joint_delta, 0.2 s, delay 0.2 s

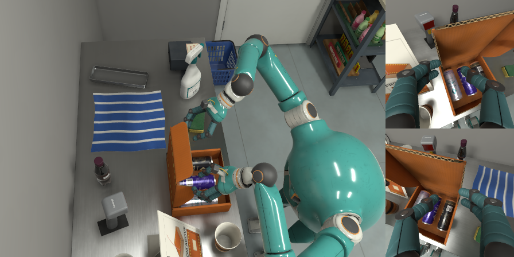R joints 150 83 -80 114 94 -73 138, 540 -148 262, 68 25 -69, 35 -94 0, 40, tips 0 -30 146, 12 25 146, -12 29 147. L joints 134 62 -57 109 -98 88 -32, 541 45 255, 66 -27 -70, -37 -93 0, 40, tips 0 30 145, 12 -25 146, -12 -30 146. Torso joints 369. Base. Camera 698 478 1307, -13 -51 -85, -99 13 7

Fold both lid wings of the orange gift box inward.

R486542511401642473133501t500500500i500504500m500500500 L468565553444605478160501t500499500i500497500m500500500 B500500500
